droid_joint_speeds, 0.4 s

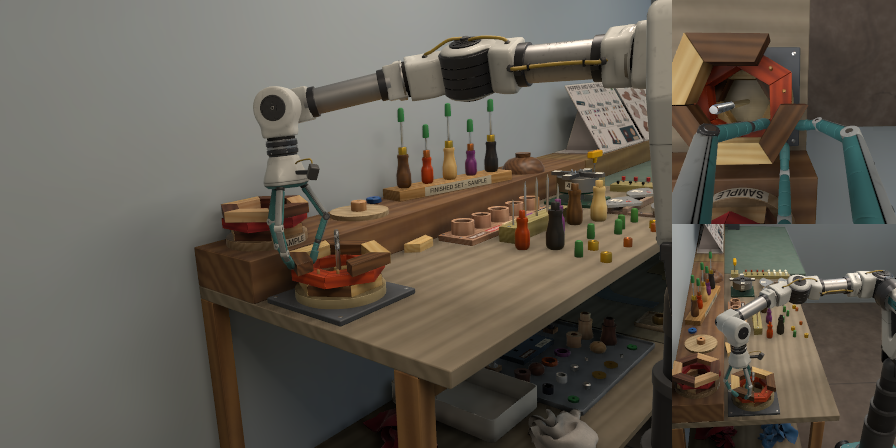R joints 94 3 -110 36 -69 83 158, 683 28 90, -6 3 -100, 61 79 -2, 38, tips 0 -31 199, 21 12 199, -19 12 198. Torso joints 379. Base. Camera -88 832 403, 62 -75 -22, -78 -62 -7

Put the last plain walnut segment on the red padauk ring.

[0.05, 0.01, 0.01, 0.03, 0.01, 0.04, 0.02, 0.75, 0.000, -0.019, 0.003, 0.007, 0.012, 0.000, -0.006, 0.012, 0.002, 0.000, 0.000, 0.000, 0.000]
